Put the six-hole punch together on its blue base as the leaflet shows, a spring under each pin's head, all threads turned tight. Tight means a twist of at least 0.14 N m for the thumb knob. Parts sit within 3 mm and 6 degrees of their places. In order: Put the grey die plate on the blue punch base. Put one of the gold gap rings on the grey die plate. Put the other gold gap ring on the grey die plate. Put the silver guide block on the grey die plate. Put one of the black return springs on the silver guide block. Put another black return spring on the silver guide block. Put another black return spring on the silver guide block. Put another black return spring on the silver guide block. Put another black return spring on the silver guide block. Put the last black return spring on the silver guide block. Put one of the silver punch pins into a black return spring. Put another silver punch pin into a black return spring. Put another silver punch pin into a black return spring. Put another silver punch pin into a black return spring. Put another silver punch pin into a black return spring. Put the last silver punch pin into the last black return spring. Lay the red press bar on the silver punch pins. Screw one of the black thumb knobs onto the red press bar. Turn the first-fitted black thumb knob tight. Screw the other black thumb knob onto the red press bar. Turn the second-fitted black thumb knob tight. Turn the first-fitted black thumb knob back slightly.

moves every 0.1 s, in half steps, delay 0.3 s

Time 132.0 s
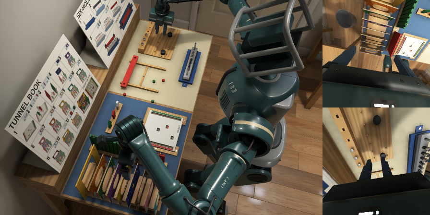C557 R505790548501600499597499475026e580734556 L486748358500600501526499597110e532724308

R460564530
R483574513
R498566503
R500544503
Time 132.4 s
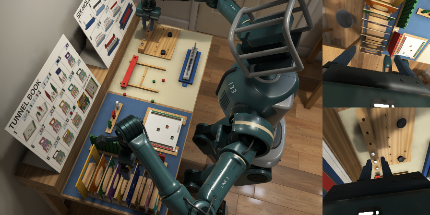C557 R492797557501600500597499475026e567737550 L486748358500600501526499597110e532724308

R500522500
hold
R500500500
hold
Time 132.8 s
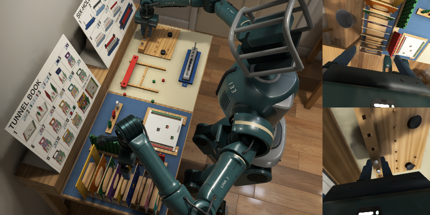C557 R492807558500600500597500475026e566740549 L486748358500600501526499597110e532724308

hold
hold
R500500500500500500474
hold
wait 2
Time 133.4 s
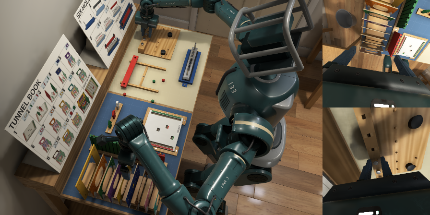C557 R492807558500600500597500475026e566741549 L486748358500600501526499597110e532724308

hold
hold
hold
hold
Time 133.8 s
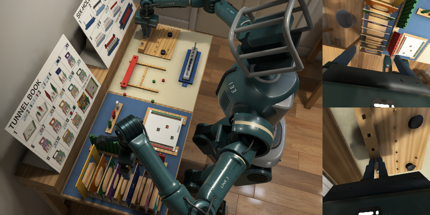C557 R492807558500600501597500475012e566741549 L486748358500600501526499597110e532724308

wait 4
R503482500
R503462500
R503432500
R504412498
R518406486
R534418471
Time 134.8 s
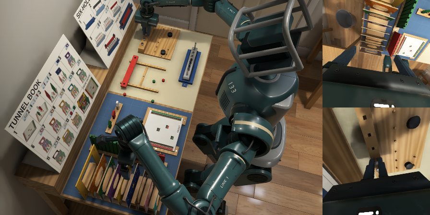C557 R492803558500600501597500475012e567739549 L486748358500600501526499597110e532724308

R558450451
R576480437498500499500
R585498431
R587502430
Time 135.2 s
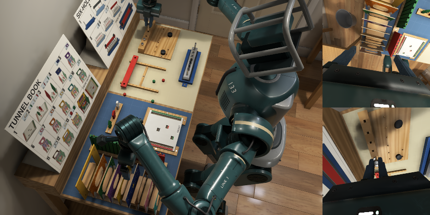C557 R496786555500600501597500475012e571733552 L486748358500600501526499597110e532724308

R588502428
R586502427
R586502427e557494507
R588502428
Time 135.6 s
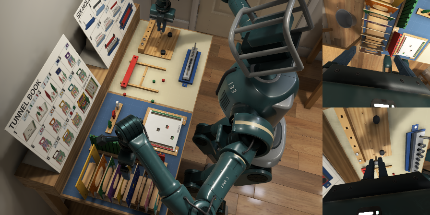C557 R512783541499600501597501475012e586733557 L486748358500600501526499597110e532724308

R588502428
R584504430
R572520439
R558536451
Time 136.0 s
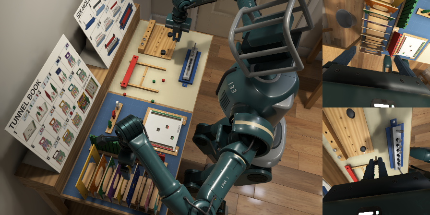C557 R530783527499600501597501475012e599732559 L486748358500600501526499597110e532724308

R534542471
R513534489
R502522497
hold
